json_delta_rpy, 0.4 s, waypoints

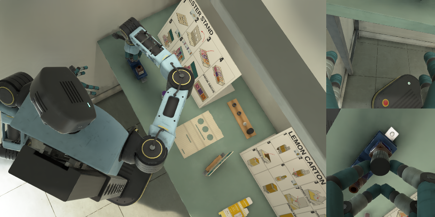R 472 50 902, -1 -1 -100, 100 9 -1, 18, tips 18 -18 131, 19 17 131, -19 6 127, -19 -6 127. L 290 211 808, 54 -54 -64, -55 -81 21, 112, tips 19 66 131, 19 -66 131, -19 -66 131, -19 66 131. Base. Camera 5 -304 2177, 22 10 -97, 43 -90 0

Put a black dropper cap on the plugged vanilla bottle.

{"right": {"position": {"x": -18.3, "y": 7.4, "z": -0.6}, "rotation": {"roll": -0.1, "pitch": -0.1, "yaw": -60.4}, "grip": 0.04, "thumb": {"thumb_x": 0.2, "thumb_y": 12.4, "thumb_z": -4.6}, "index": {"index_x": 0.0, "index_y": -21.0, "index_z": -9.0}, "middle": {"middle_x": 0.0, "middle_y": -8.0, "middle_z": -4.0}, "ring": {"ring_x": 0.0, "ring_y": 7.8, "ring_z": -4.0}}, "left": {"position": {"x": 0.1, "y": 0.0, "z": -0.1}}, "base": {"forward": 0.2, "left": -0.3, "turn_left": 0.0}}
